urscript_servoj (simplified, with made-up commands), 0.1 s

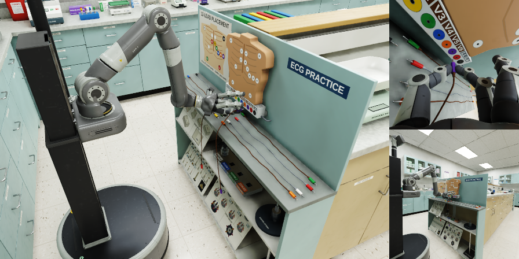R joints -6 48 -3 126 61 -87 52, 691 -119 862, 84 -51 -18, -11 -49 86, 5, tips 0 -17 175, 30 95 177, 0 11 177, -30 94 176. Torso joints 680. Base. Camera 4 -1159 1580, 33 76 -56, 91 -42 -2
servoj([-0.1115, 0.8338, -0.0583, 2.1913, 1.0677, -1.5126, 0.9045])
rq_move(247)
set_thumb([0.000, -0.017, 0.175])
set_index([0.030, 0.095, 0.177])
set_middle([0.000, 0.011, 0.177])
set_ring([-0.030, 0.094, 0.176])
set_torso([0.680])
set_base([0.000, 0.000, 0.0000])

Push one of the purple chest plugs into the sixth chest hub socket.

servoj([-0.1053, 0.8354, -0.0581, 2.1607, 1.0446, -1.4749, 0.8761])
rq_move(255)
set_thumb([0.000, 0.011, 0.160])
set_middle([0.000, -0.028, 0.153])
set_base([0.000, 0.000, -0.0001])
